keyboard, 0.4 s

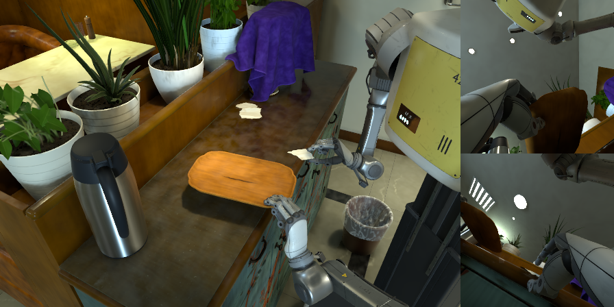R 280 756 966, -98 21 7, -21 -98 2, 19, tips 15 27 134, 16 76 135, 7 47 80, -11 43 72. L 106 676 658, -60 -12 79, -19 98 1, 1, tips 17 -40 133, 26 -59 134, 7 -56 135, -11 -61 130. Camera 1703, -1 61 79, 100 2 0

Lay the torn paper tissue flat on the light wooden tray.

R> x10 thumb 1 4 0 index 0 -6 0 L> x1 thumb 0 1 0
